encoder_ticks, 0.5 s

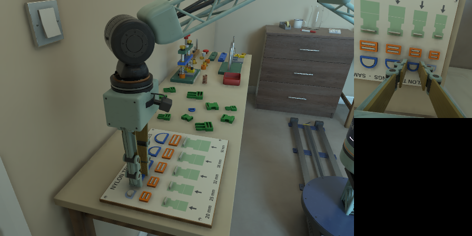R joints -39 63 48 0 69 39, 846 672 35, 0 0 -100, -1 100 0, 33. Torso joints 20. Camera 605 1148 484, 24 -84 -48, -96 -28 1
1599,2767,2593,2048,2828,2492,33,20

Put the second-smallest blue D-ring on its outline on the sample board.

1599,2768,2593,2048,2828,2492,48,20
